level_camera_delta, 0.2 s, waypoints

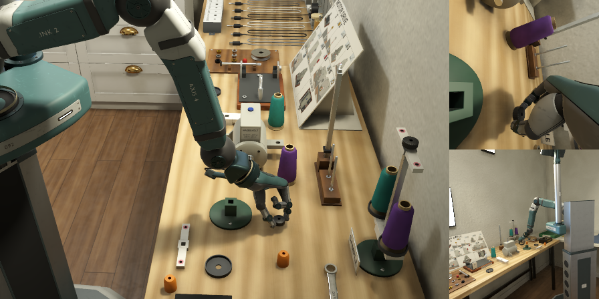R 126 818 824, 25 88 -39, 84 0 55, 12, tips 15 28 124, 15 67 125, 6 44 66. Base. Camera 848, 0 60 80, 100 0 0

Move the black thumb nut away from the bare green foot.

R478498464500507499488t500504499i501497499m500500500 B500500500
